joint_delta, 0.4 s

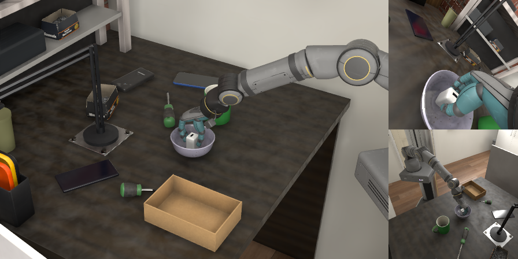R joints -52 70 9 50 -34 27 36, 432 531 38, 0 0 -100, 74 67 -1, 28, tips 13 17 105, 18 57 105, 4 58 105. Torso joints 520. Camera -823 847 963, 80 -21 -57, -24 -97 1

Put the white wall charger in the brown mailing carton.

R500500500500500499500481t500508498i500496499m500498500
